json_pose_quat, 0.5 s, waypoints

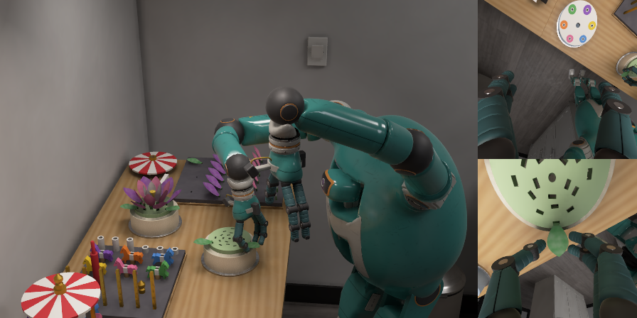R 391 -43 91, -11 12 -99, -87 -48 4, 34, tips 0 -27 145, 12 25 147, -12 24 146. L 489 375 440, 0 1 -100, 0 -100 -1, 126, tips 0 75 145, 12 -74 147, -12 -74 147. Base. Camera 983 1431 1148, -32 -84 -45, -93 36 -2
{"right": {"position": [0.391, -0.043, 0.091], "rotation": [0.023, -0.858, 0.508, 0.078], "gripper": 0.034, "thumb": [0.000, -0.027, 0.145], "index": [0.012, 0.025, 0.147], "middle": [-0.012, 0.024, 0.146]}, "left": {"position": [0.489, 0.375, 0.440], "rotation": [0.005, -1.000, 0.000, 0.002], "gripper": 0.126, "thumb": [0.000, 0.075, 0.145], "index": [0.012, -0.074, 0.147], "middle": [-0.012, -0.074, 0.147]}, "base": [0.000, 0.000, 0.000]}

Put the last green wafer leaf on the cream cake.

{"right": {"position": [0.392, -0.043, 0.098], "gripper": 0.046, "thumb": [0.000, -0.031, 0.145], "index": [0.012, 0.031, 0.147], "middle": [-0.012, 0.031, 0.146]}}
